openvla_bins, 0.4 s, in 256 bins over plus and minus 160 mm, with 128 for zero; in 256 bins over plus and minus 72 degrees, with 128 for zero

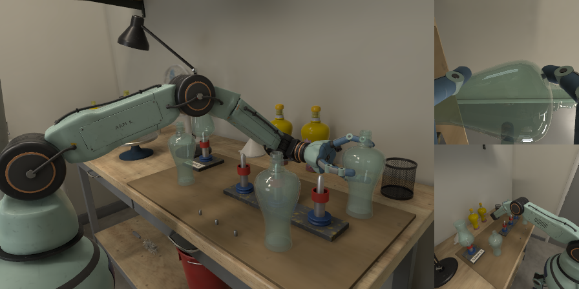R 356 52 719, 62 18 -76, -46 -70 -54, 95, tips 0 -55 147, 48 26 147, -49 30 147. Base. Camera 419, -7 -95 -29

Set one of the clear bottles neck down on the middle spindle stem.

122 97 123 122 125 134 139 128 128 128 127 131 128 127 129 128 128 128 128
